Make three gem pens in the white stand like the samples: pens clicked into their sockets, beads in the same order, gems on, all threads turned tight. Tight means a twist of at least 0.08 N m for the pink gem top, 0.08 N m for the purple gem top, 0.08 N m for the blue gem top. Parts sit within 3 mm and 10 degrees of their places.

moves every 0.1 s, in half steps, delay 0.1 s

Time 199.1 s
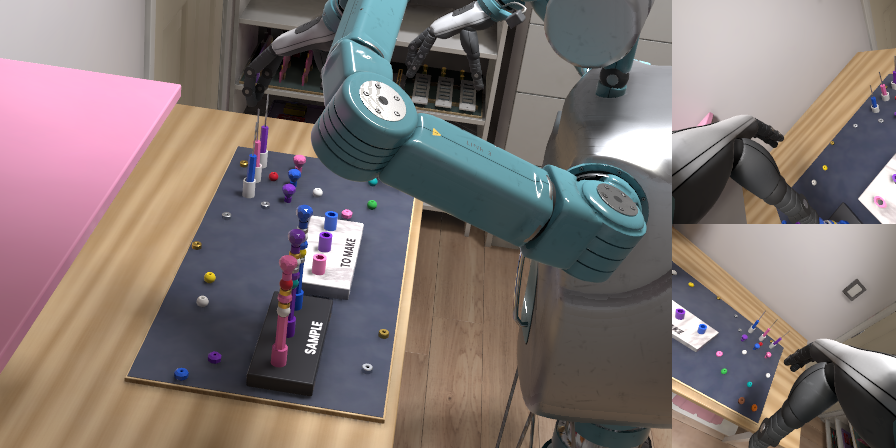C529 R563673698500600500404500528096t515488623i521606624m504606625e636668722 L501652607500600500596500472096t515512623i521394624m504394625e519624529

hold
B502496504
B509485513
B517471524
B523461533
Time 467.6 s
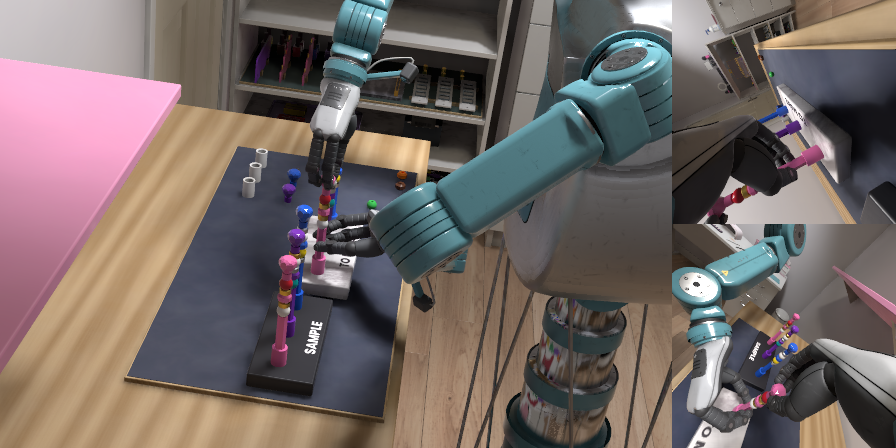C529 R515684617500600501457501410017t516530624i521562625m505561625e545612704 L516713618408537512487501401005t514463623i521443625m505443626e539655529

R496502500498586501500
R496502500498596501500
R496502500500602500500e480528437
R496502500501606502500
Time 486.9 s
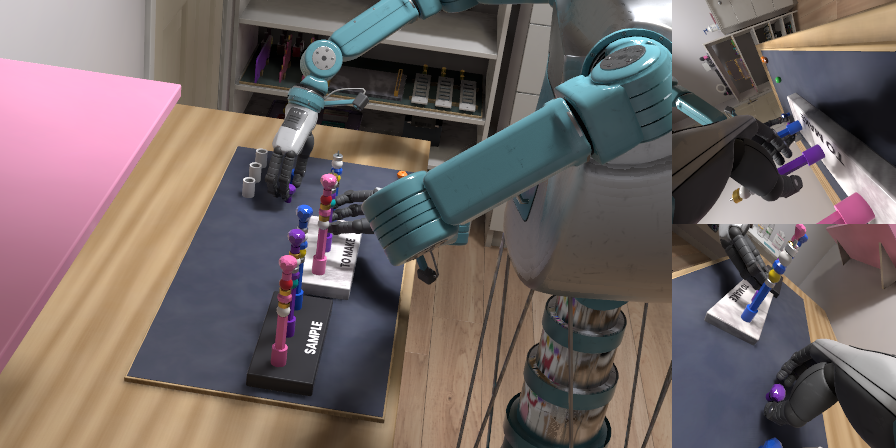C529 R502723682500600500454500411035t515522624i521572626m504572626e566639729 L519712635408538512487500401027t515475624i521432625m504432626e537659544

Rt500505500i500494500m500494500 Lt500495500i500504500m500506500
Rt500505500i500494500m500494500 Lt500496500i500505500m500505500
Rt500504500i500494500m500494500 Lt500496500m500504500
Rt500504500i500494500m500494500 Lt500496500i500505500m500505500
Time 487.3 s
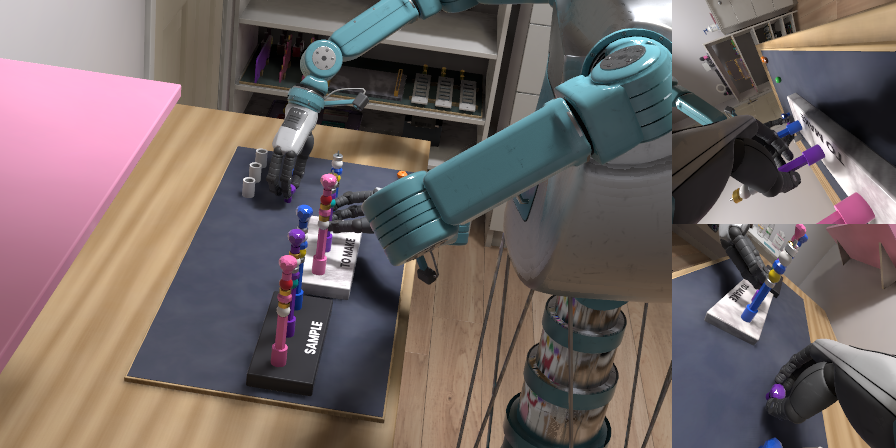C529 R502724682500600500454500411021t515528624i521564626m504564626e566639729 L519712635408538512487500401015t515469624i521438625m504440625e537659544

Rt500499500i500498500m500494500 Lt500496500i500505500m500505500
Rt500502499i500497499m500499499 Lt500496500i500505500m500502500
R501500502t500507498i500495498m500499498 Lt500501500i500505500m500500499
Ri500496499m500500499 Lt500493497i499504498m500504498
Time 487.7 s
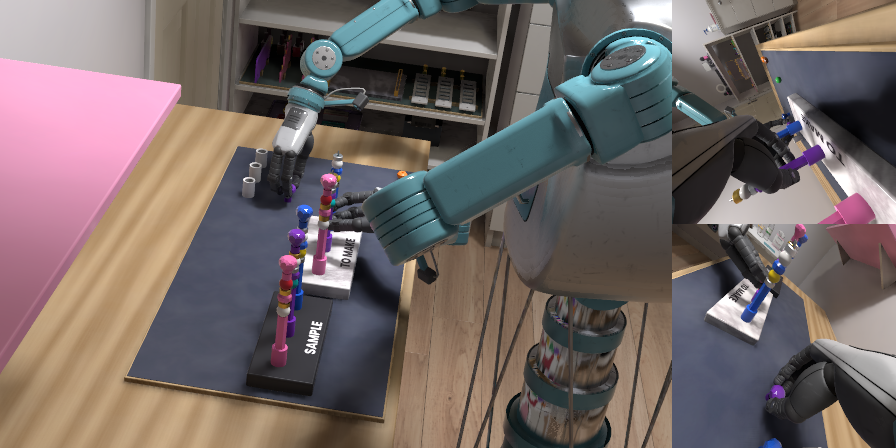C529 R502723682500600500454500411018t515527625i521561626m504560626e566639729 L519712635408538512487500401009t515466625i521442626m504442626e537659544

Lt502479492i499512494m501508496
Rt501506499m500498500 Lt504467485i498520490m501512495
Rt501505499 L500500500t504466483i499522489m501513494
Ri499495498 Lt504467484
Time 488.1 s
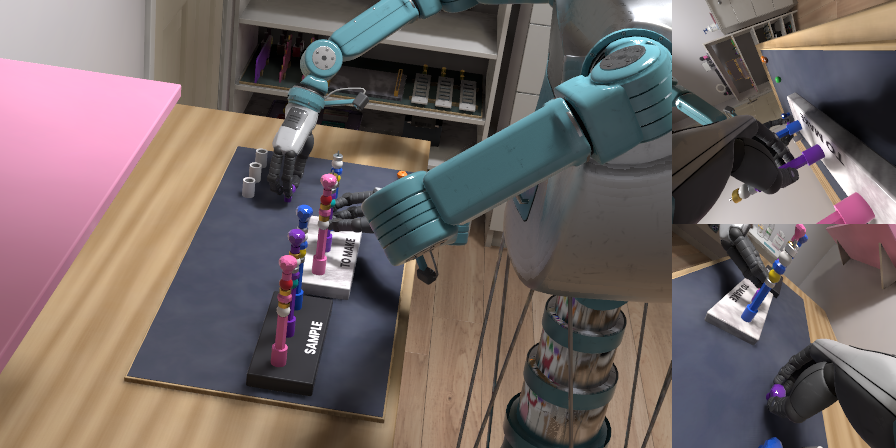C529 R502723682500600500454500411017t515529624i522561626m504561626e566639729 L519712635408538512487500401005t515464624i520443625m504443625e537659544

hold
Rm500498499
hold
R500496500t501506499
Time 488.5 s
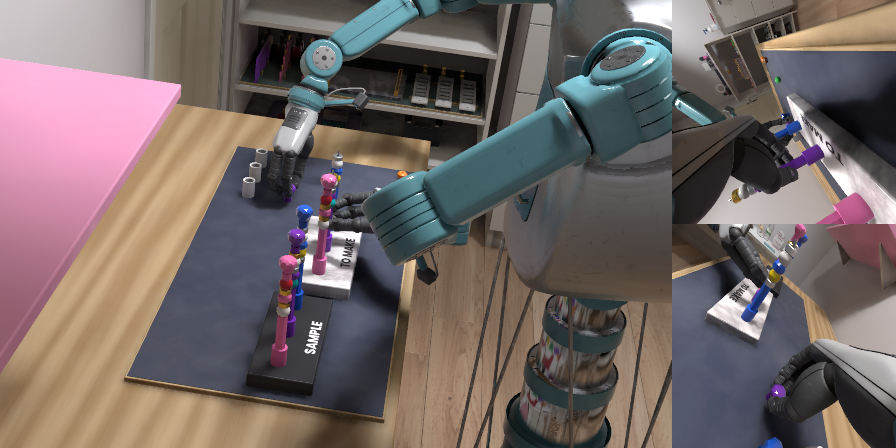C529 R502723682500600500454500411017t515529624i521561625m504561626e566639729 L519712635408538512487500401005t515463624i519443625m504443625e537659544

R501480497500494500500 L502496499
R502462495500488500500 L502494499
R505452485500476500500
R507452475500466500500t500507498e485478495 L502500499
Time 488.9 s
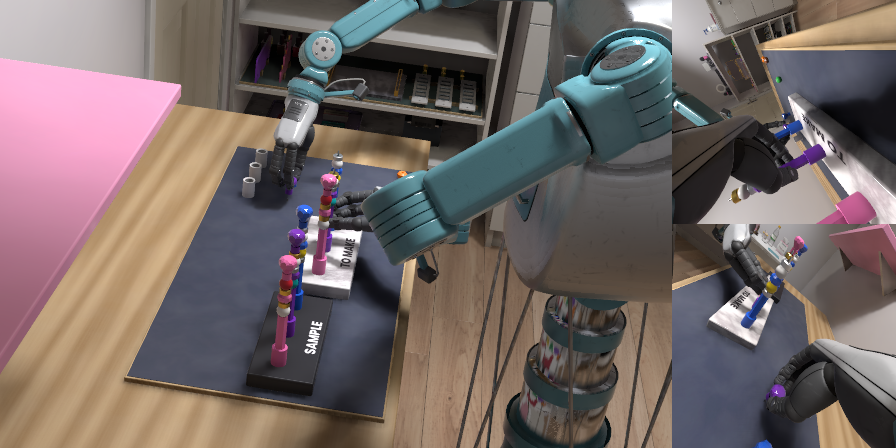C529 R502718681500600500459500409017t515529624i521561625m504560625e567637730 L519711635408538512487500401005t515463624i519443625m504443625e537659544

R509452468500462500500 L500506500
R512454467500460500500m500498499 L499512498
R512452467500460500500i500495499 L499514498
R512454465499460498500 L500520496
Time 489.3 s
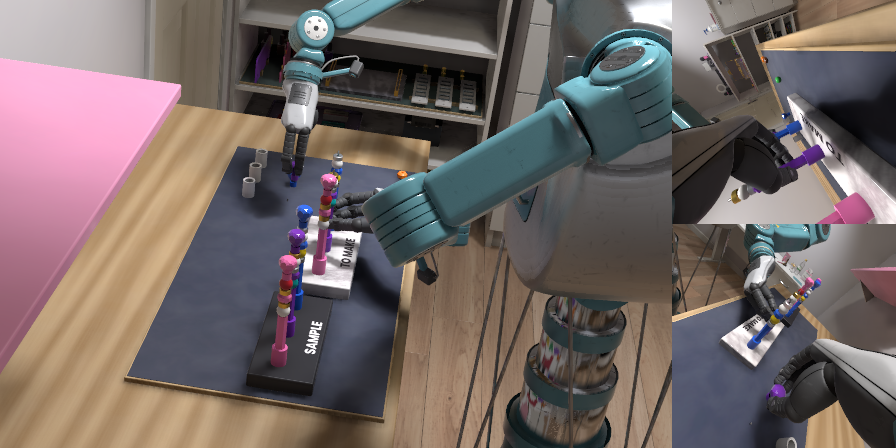C529 R504708675499600500487500401016t515529624i521561625m504560625e563633728 L519712635408537512487500401005t514463624i519443625m504443625e537659544

R511454463499460498500 L500522494
R510454466500462500500 L500524494
R510454466500462500500e476476478 L500522494
R510454466502460499500 L500520494
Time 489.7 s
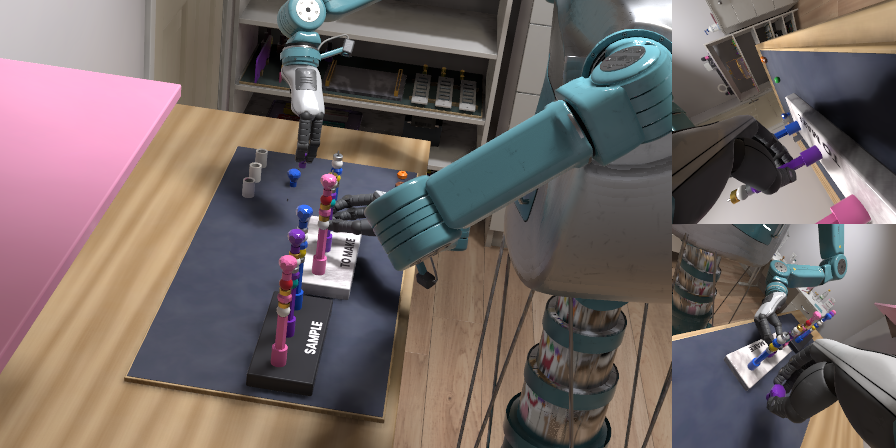C529 R507698667499600500515500401016t515529624i522561626m504560625e559630725 L519713635408536512487501401005t512463623i518443625m504443626e538660544

R510454466501460497500 L500514496
R510456466499462498500 L501506497
R512456465500462500500
R513458462500460500500
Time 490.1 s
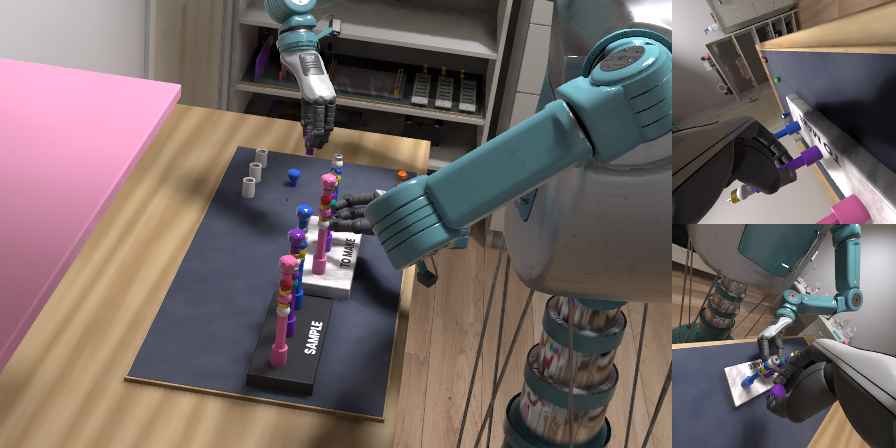C529 R509688660500600500543500410016t515529624i522561626m504560625e553626719 L519713635408537512487501401005t513463624i518443625m504443626e538660544

R512460461500460500500 L501508497
R512464461500460500500e474480459
R514470460500462500500e473480455
R515474457501462497500e476484452
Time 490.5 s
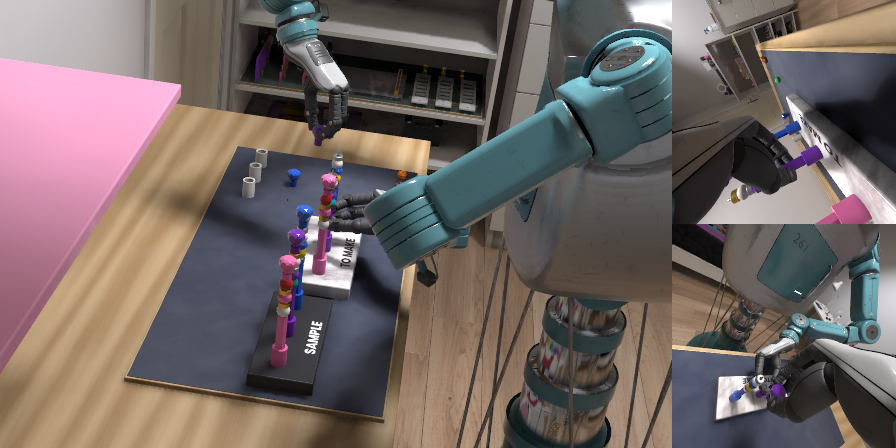C529 R512680652499600500567500426016t515529624i522561626m504560625e548622711 L519713635408537512487501401005t513463624i518443625m504443626e538660544

R517482452501460497500
R515492448500460500500
R515500448500462500500
R516508455500464500500
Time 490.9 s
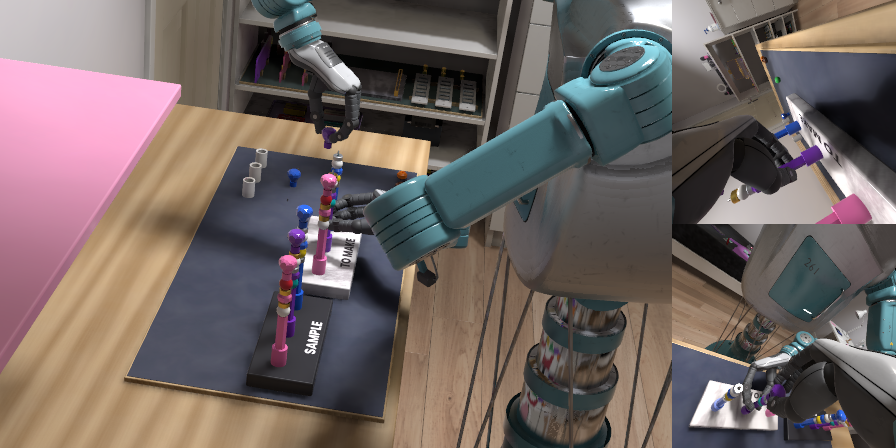C529 R515677641500600500586500448016t515529624i522561626m504560625e543620700 L519713635408537512487501401005t513463624i518443625m504443626e538660544

R512514467500470500500
R507518480500478500500
R503514492500488500500
hold
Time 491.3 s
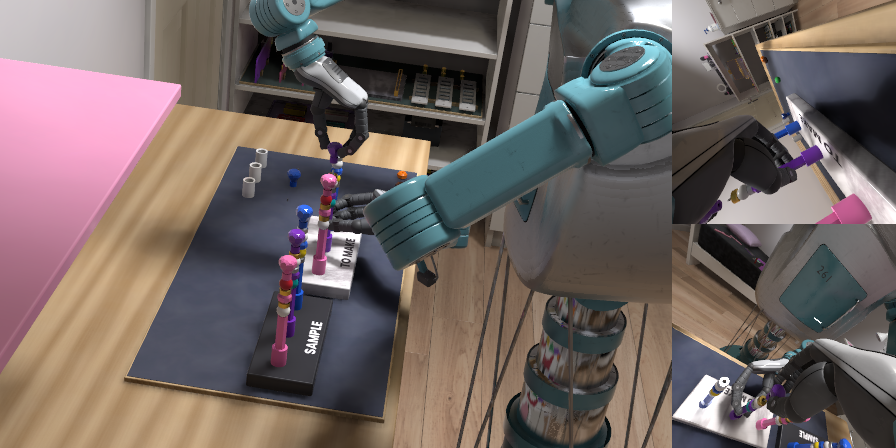C529 R518680635500600500594500466016t515529624i522561626m504560625e540622690 L519713635408537512487501401005t513463624i518443625m504443626e538660544

hold
R498500501
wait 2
R498506501 Lt505468484
R498510501
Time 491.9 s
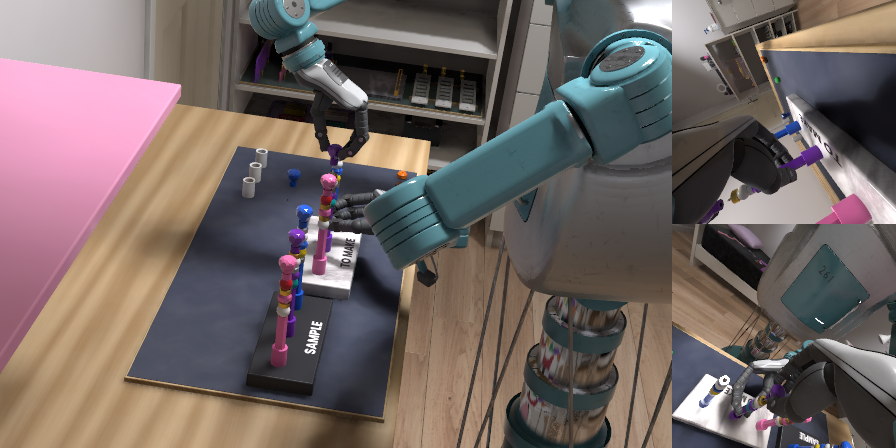C529 R518680635500600500594500467016t515529624i522561626m504560625e540622690 L519713635408537512487501401005t513463624i518443625m504443626e538660544

R499512503
R498512501
R498510501e499498498
R500510500
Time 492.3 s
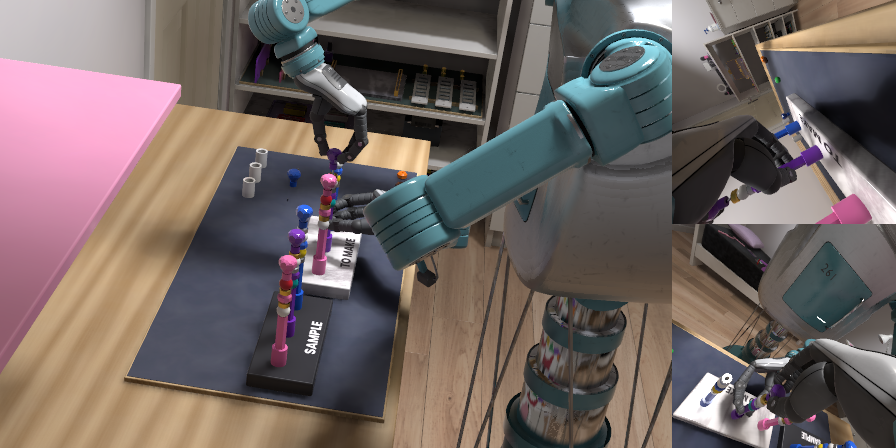C529 R517682635500600500594500467016t515529624i522561626m504560625e540624689 L519713635408537512487501401005t513463623i518443625m504443626e538660544

hold
hold
hold
R498500501500546500500t501507499i499494498
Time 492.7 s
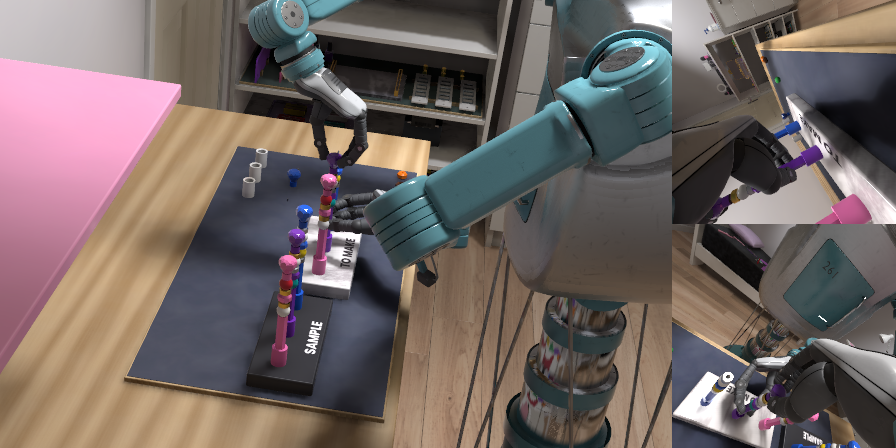C529 R518684635500600500594500467016t515530624i522561626m504561625e540624689 L519713635408537512487501401005t512463623i518443625m504443626e538660544

R497500499500590500500i499493498m501497499e524498583
R500500500498612501500
R499500498500614500500t501507498
R497500497500612500500e542476586
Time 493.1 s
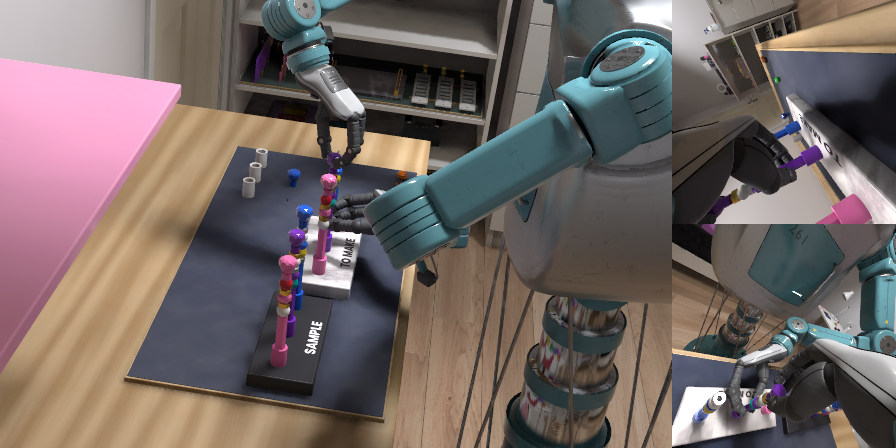C529 R518684635500600501566501425016t515530624i521561626m504561625e544623703 L519713635408537512487501401005t513463623i518443625m504443626e538660544

R495500498498608501500
R497500499498590501500e526442543
R496500500498572501500
R496500500498562501500
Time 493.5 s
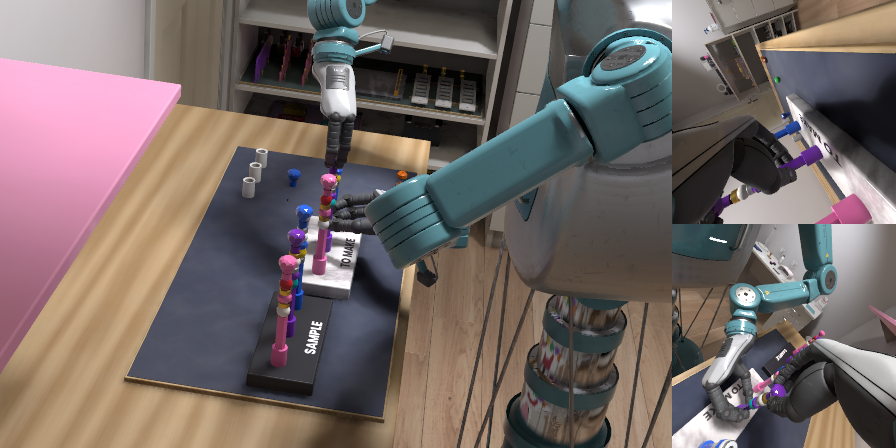C529 R518684634500600501497501400016t515530624i521561626m505561625e551616716 L519713635408537512488501401005t513463623i518443625m504443626e538660544

R496500500498558501500e503430490
R497500499500554500500
R497500499500552500500
R497500499500552500500
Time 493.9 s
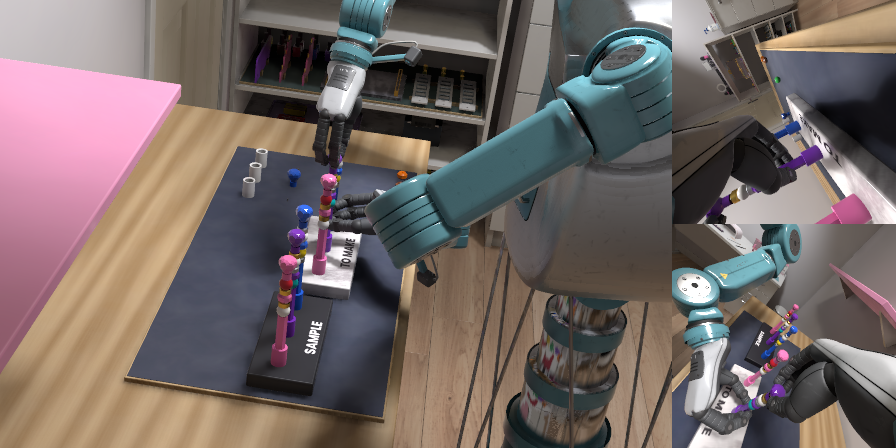C529 R517684634500600501456501410016t516529624i521560626m505560625e552603715 L519713635408537512487501401005t513463623i518443625m504443626e538660544

R496500502498554501500
R496500500500572500500
R494500500500594500500e479540474
R494500500499608503500
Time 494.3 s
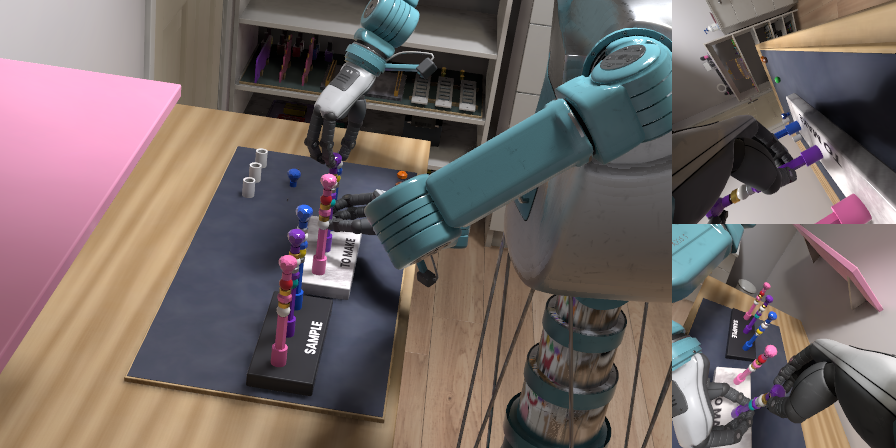C529 R517684634501600501423501436016t515529624i521560626m505560625e551608716 L519713635408537512487501401005t513463623i518443625m504443626e538660544

R494500500499614503500e460524428
R494498502501614502500
R494500502502614499500
R495500504500614500500e473532407
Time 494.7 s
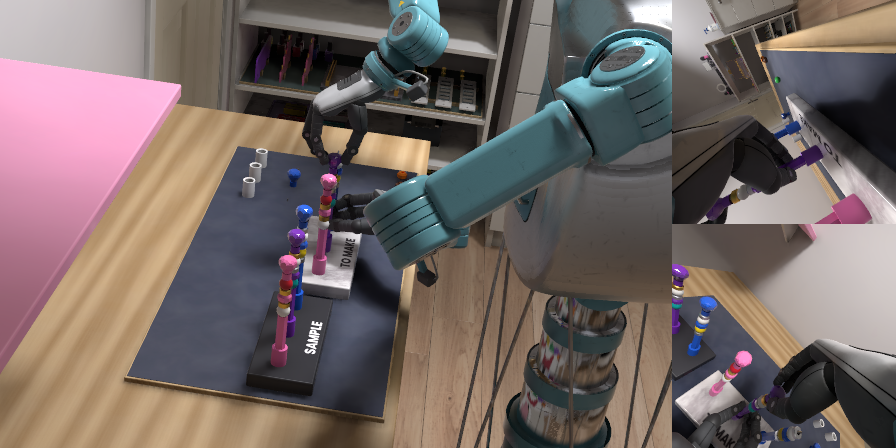C529 R516684634500600500401500511016t515528624i521559625m505560625e544614702 L519713635408537512488501401005t512463623i518443625m504443626e538660544

R497500503502612499500i500497499m500499500e479512411
R497500503503580501500e487496432
R498498501503536501500
hold
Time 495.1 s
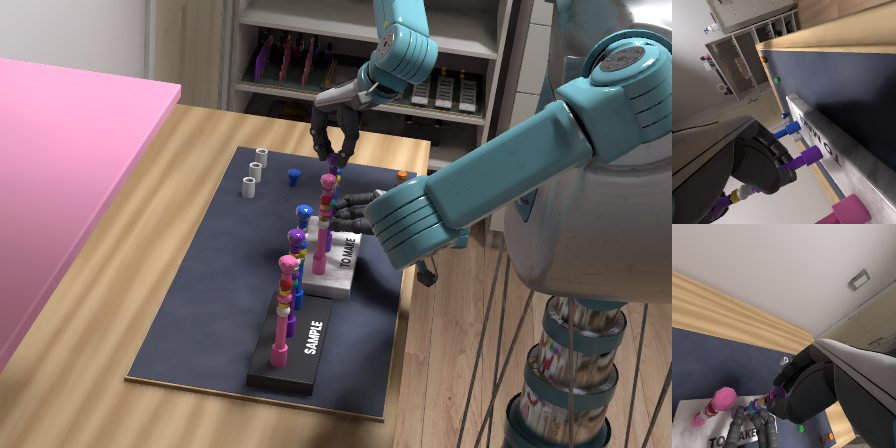C529 R516684635500600500433500574017t514528624i521559625m505560626e539618686 L519713635408537512487501401005t513463623i518443625m504443626e538660544

Rt503510498m500498499
R496500502499500498500
R498500501t502507499i500498499m500499499
R502500499499498498500t500501500i500499500m500499500
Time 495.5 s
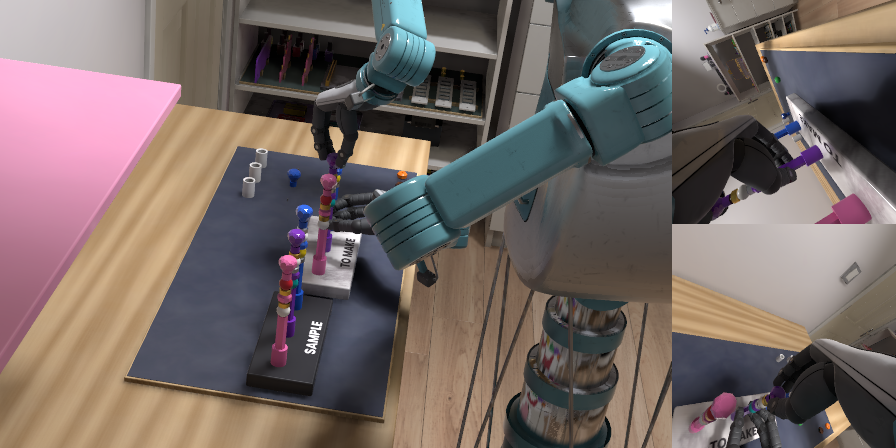C529 R516684635499600500436499577016t514528624i521559625m504560626e539618685 L519713635408537512487501401005t512463623i518443625m504443626e538660544

R504500498500484500500t500499500i500501500m500501500
R503502497500442500500t500498500i500501500m500502500
R502502499501406497500t500497500i500502500m500502500e513466564
R502500499501390497500t500497500i500503500m500503500
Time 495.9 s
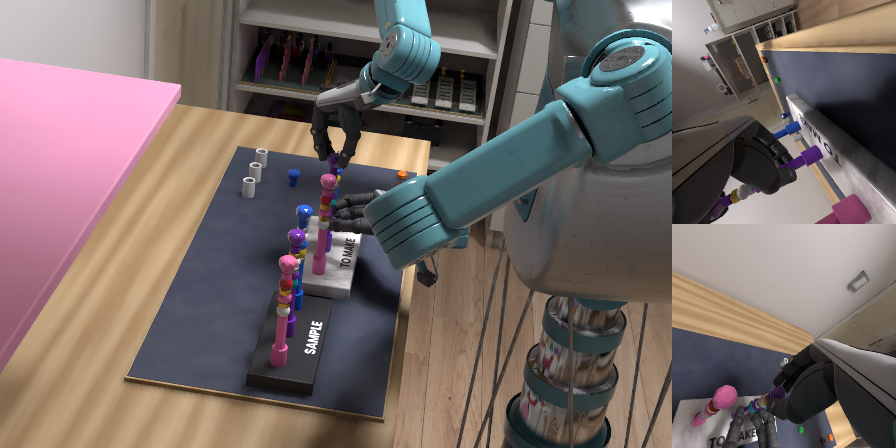C529 R516684634499600500424499564019t514527625i521560626m504562626e540617688 L519713635408537512487501401005t512463623i518443625m504443626e538660544

R502500499500388500500t500494500i500510500m500508500e530468589
R502500499499388498500t501496500
R503500501499386498500t501499500e543474588
R503502501499386498500
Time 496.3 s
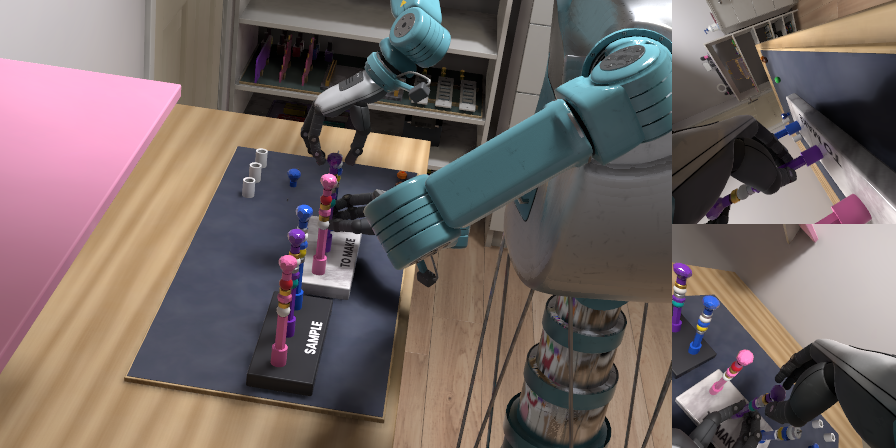C529 R517684634500600501401500489031t514522625i522568626m504568626e545610705 L519713635408537512487501401005t512463623i518443625m504443626e538660544

R501502502499396498500t501502500e529458540
R498498501497424499500 Lt504468484
R498498501497448499500
R500500500497458499500e499456477
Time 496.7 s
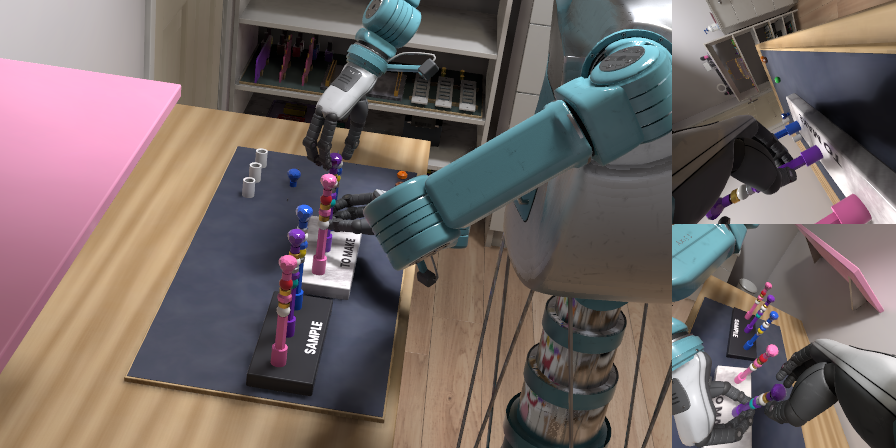C529 R518684634500600501432501426032t515523625i522571626m504570626e552602714 L519713635408537512487501401005t512463623i518443625m504443626e538660544

R498500501500460500500e497454473
R496500502500462500500e497478482
R496500500500458500500e500530515
R498500501500452500500e500582537 Le499498503
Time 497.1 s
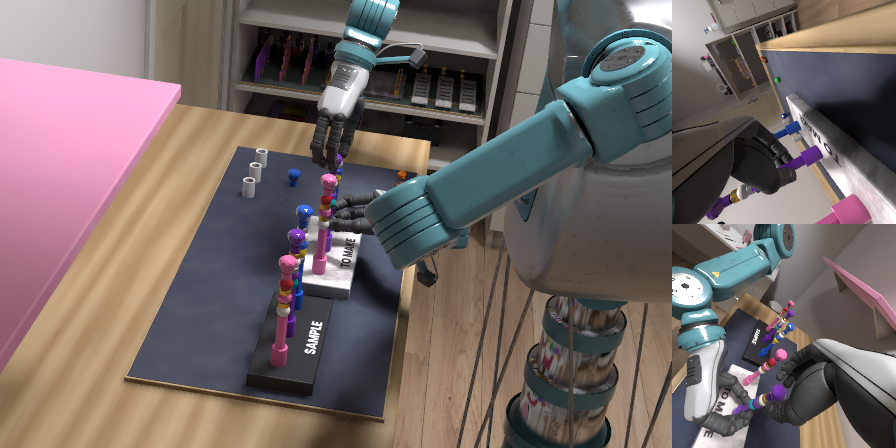C529 R518684634500600500457500410032t515523625i522571626m504570626e551595710 L519713635408537512487501401005t512463623i518443625m504443626e538660544

R503500501500446500500e503600538
R503500503500444500500e498590516
R501502502500434500500
R499502503500412500500
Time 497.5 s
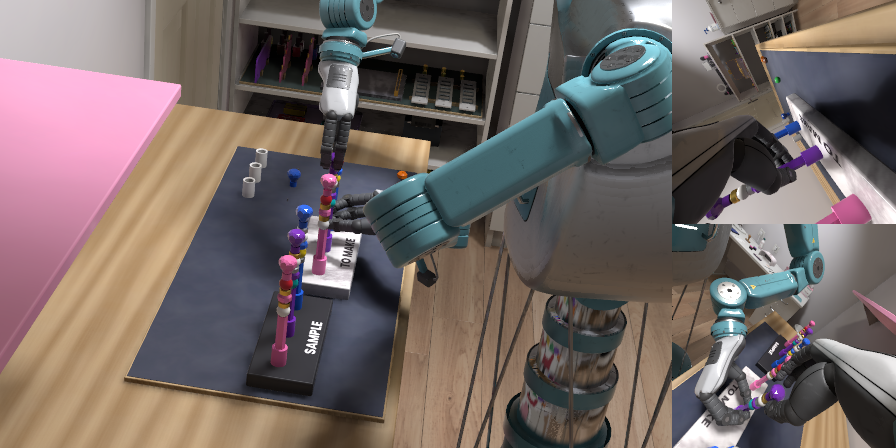C529 R518684634500600500492500400032t515523625i522571626m504570626e551612716 L519713635408537512487501401005t512463623i518443625m504443626e538660544

R498502501500394500500
R500500500500388500500
R500500500500386500500e461512401
R498502501501386502500
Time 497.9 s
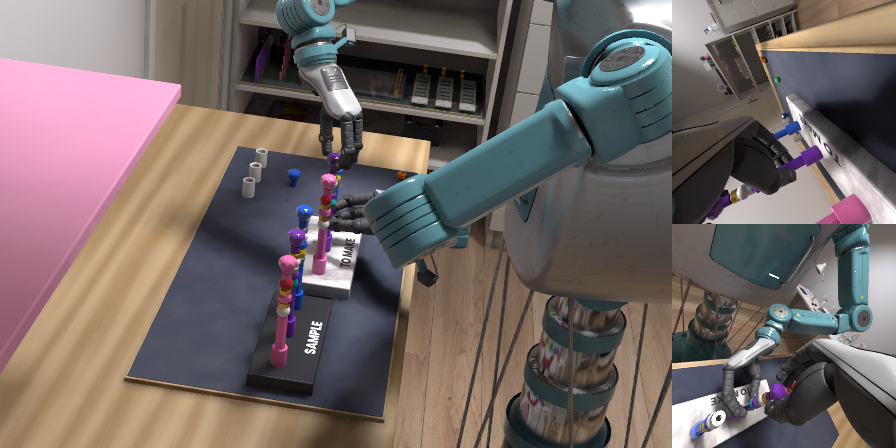C529 R517684635500600500559500419032t515523625i522571626m504570626e545623705 L519713635408537512487501401005t512463623i518443625m504443626e537660544

R496502502503386501500e472490390
R498502501503386501500
R496498502503408501500e489484420
R497500503503450503500
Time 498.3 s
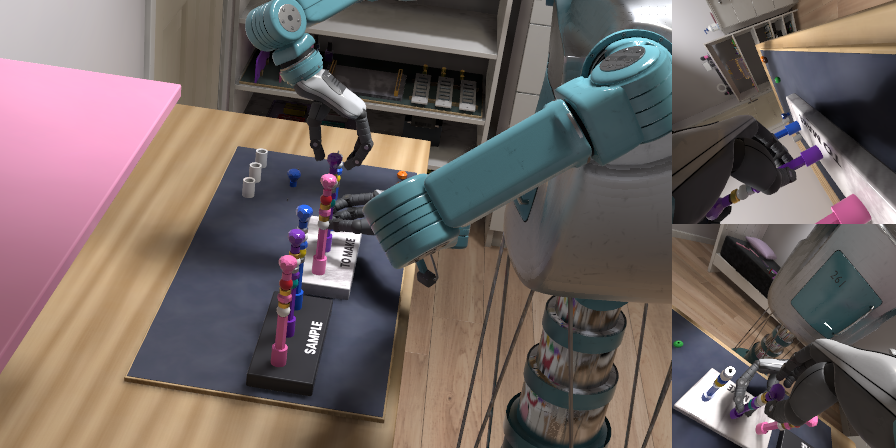C529 R517684635501600499599499488032t515523625i522571626m504570626e539623684 L519713635408537512487501401005t512463623i518443625m504443626e537660544

R497500503
hold
hold
hold
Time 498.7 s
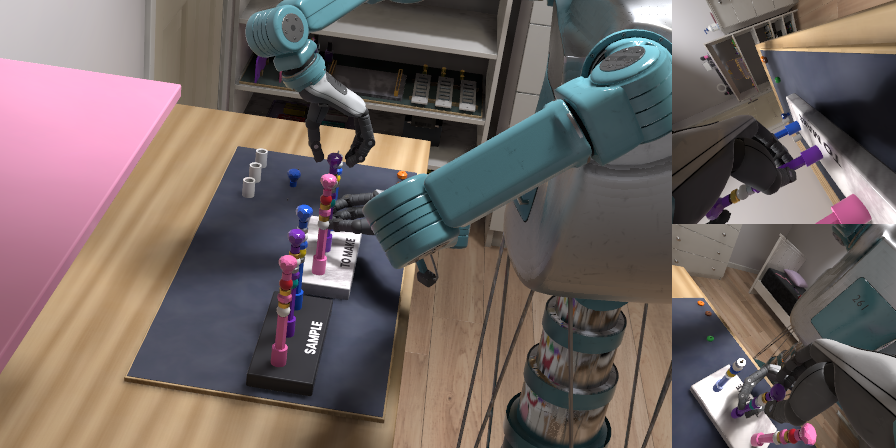C529 R517684635500600500600500510032t515523625i522571626m504570626e539621679 L519713635408537512487501401005t512463623i518443625m504443626e537660544

hold
Rt500506500i500494500m500494500
hold
Ri500494500m500494500
Rt500505500i500494500m500494500
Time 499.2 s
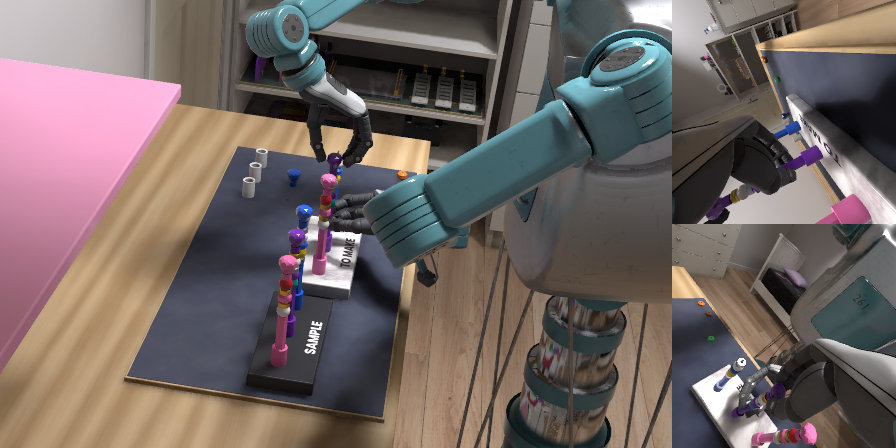C529 R517684635500600500600500510022t515528625i522566626m504565626e539621679 L519713635408537512487501401005t512463623i518443625m504443626e537660544

Rt500504500i500494500m500494500
Rt500502500i500494500m500499500
Rt500503499i499497499m500498499
Rt500507498i499496498m500497498
hold
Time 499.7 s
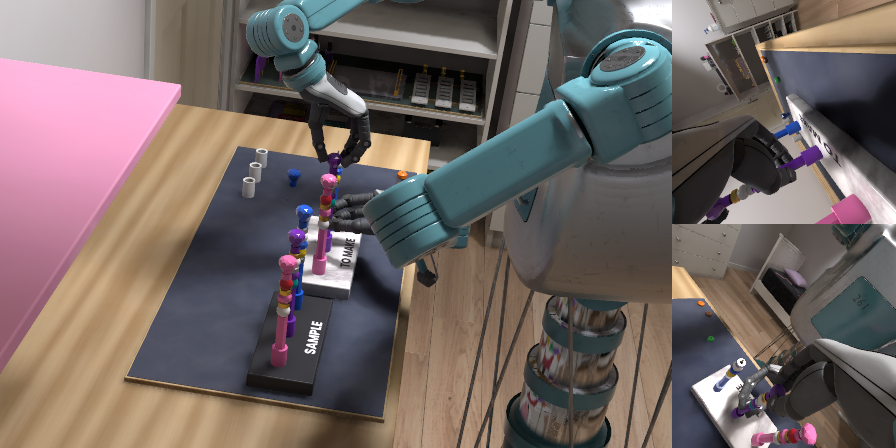C529 R517684635500600500600500510017t515529625i521562626m504562626e539621679 L519713635408537512487501401005t512463623i518443625m504443626e537660544

hold
R500500500500520500500
R500500500500564500500
R500500500500598500500e512504582
R500500500498612501500
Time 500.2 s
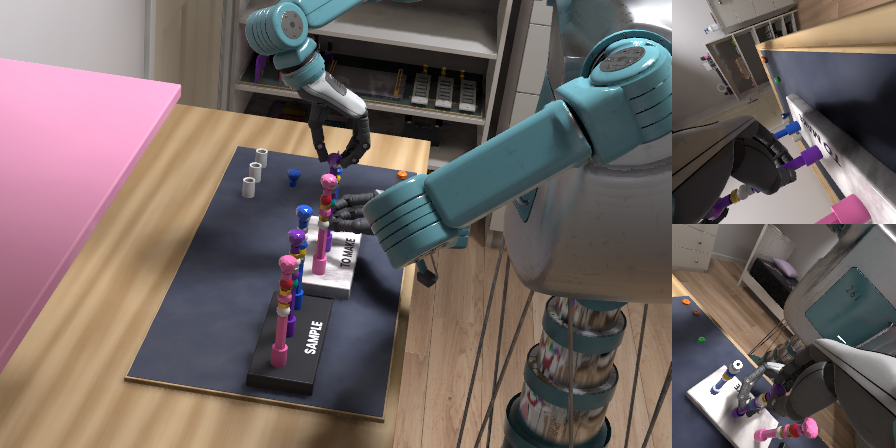C529 R517684635499600501599501490016t515530624i521562625m504562626e539622683 L519713635408537512487501401005t512463623i518443625m504443626e537660544

R499500498498614501500t501507498e528494605
R499500498497614499500t501508498i500495499
R499500498497612499500e541480595
R499500498498610501500
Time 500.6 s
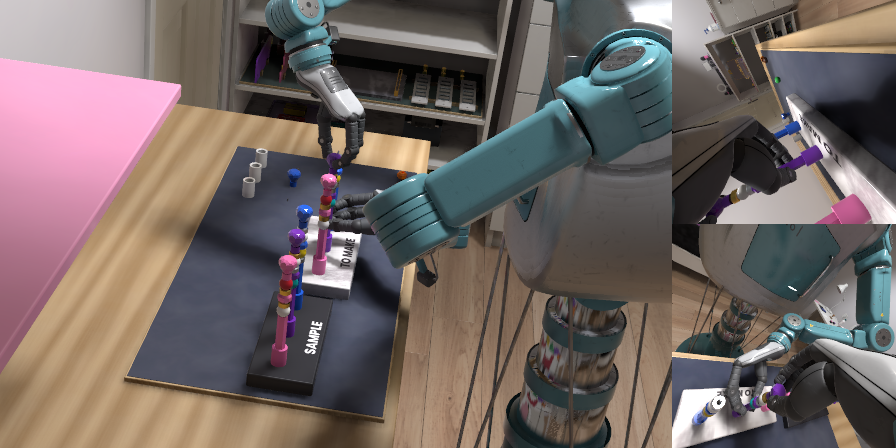C529 R517684635500600501561501420016t515531624i521562626m504562626e545621704 L519713635408537512487501401005t512463623i518443625m504443626e538660544

R499500498500600500500i499495498e531448554
R499500498497580499500e520436528
R497500499497562499500
R497500499498554501500
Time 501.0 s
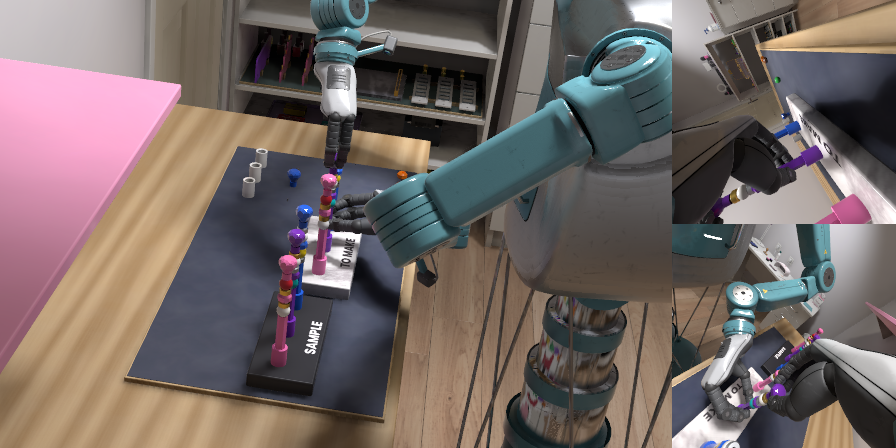C529 R518684634500600501494501400016t515530624i521561625m504562626e551611716 L519713635408537512487501401005t512463623i518443625m504443626e538660544

R497500499500552500500t500507498i500496499
R499500498499548498500t500506498e500446478
R499500498499546498500t500507498e502496504
R500500500500546500500t500506499
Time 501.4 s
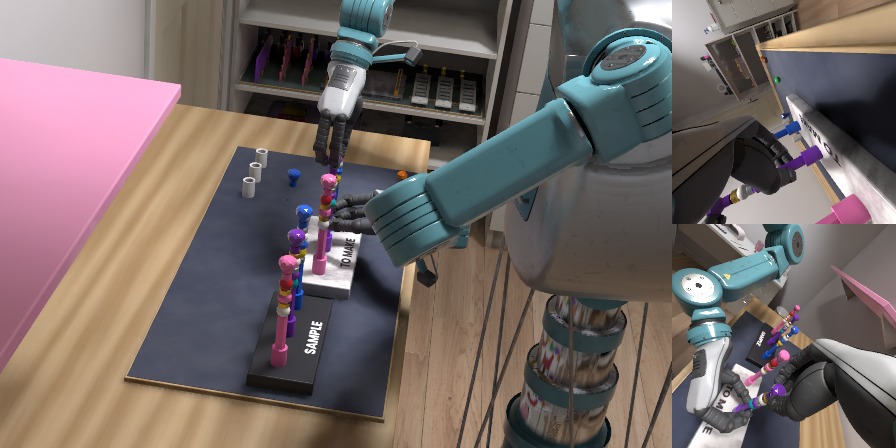C529 R518684634500600501459500409016t515530624i521561625m504562626e552598712 L519713635408537512487501401005t512463623i518443625m504443626e538660544

R498500501500546500500t501506499i500497499e503548523
R497500499500548500500t501507499
R497502499500570500500t502507498i499496499
R497500499500596500500t502508498e476540469
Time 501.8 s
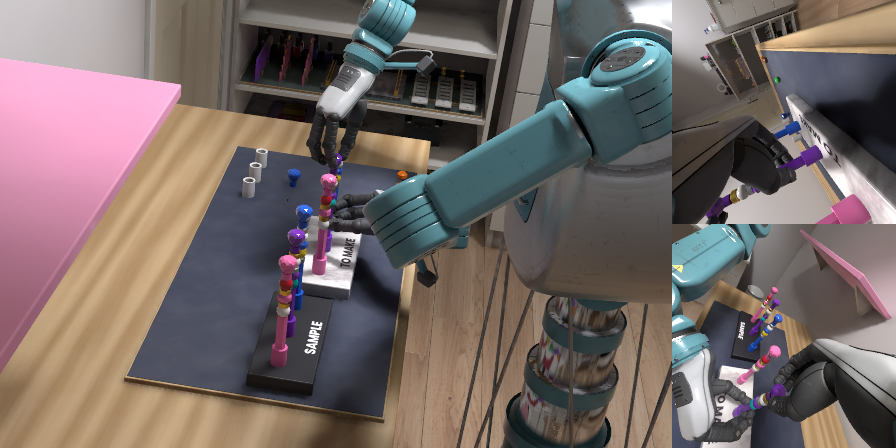C529 R518684634501600501431501428016t514530624i522561625m504562626e552606716 L519713635408537512487501401005t512463623i518443625m504443626e537660544

R496500500499612503500i499495499
R496500500499614503500m500496499e458528420
R496500500500614500500
R496500502502614499500e465528404
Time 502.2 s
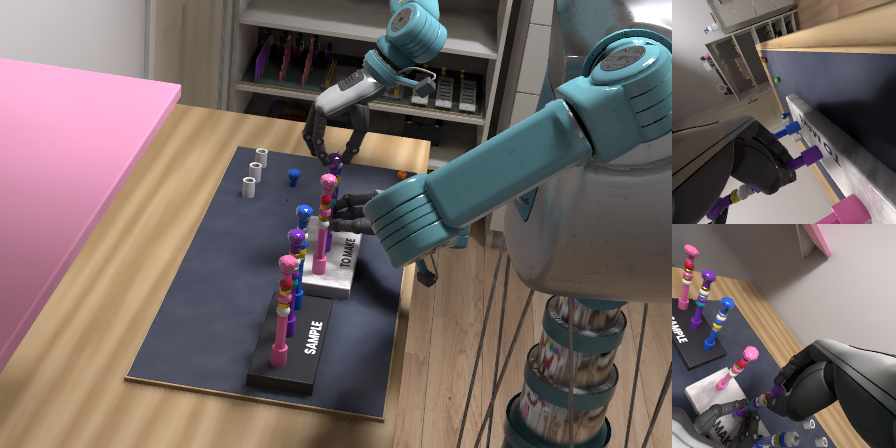C529 R517684634500600500400500494016t515530624i521561626m504562626e546614706 L519713635408537512487501401005t512463623i518443625m504443626e538660544

R498500501502614499500
R498500501502608499500e481514411
R500500500502572499500e488494440
R500500500503530501500
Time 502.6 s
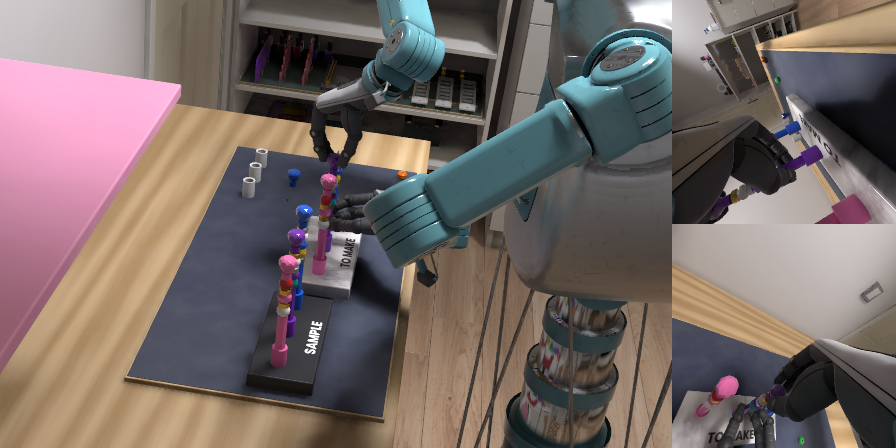C529 R517684634500600499427501568016t515530624i521561626m504561626e540620688 L519713635408537512487501401005t512463623i518443625m504443626e538660544

Rt501508498i500497499m500498499
Rt501506498
hold
Rt500503499i500498499m500499499
R498500501500498500500t500501500i500499500m500499500
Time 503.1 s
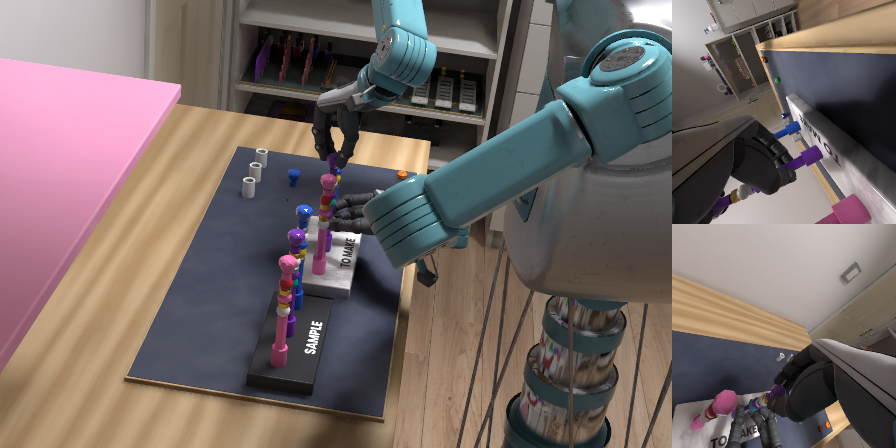C529 R517684634500600500436499577016t515530624i521561626m504562626e539618684 L519713635408537512487501401005t512463623i518443625m504443626e537660544

R500500500500476500500t500499500i500501500m500501500
R500500500499434498500t500499500i500502500m500502500
R500500500499402498500t500498500i500503500m500503500e516464569
R500500500500390500500t500497500i500503500m500503500
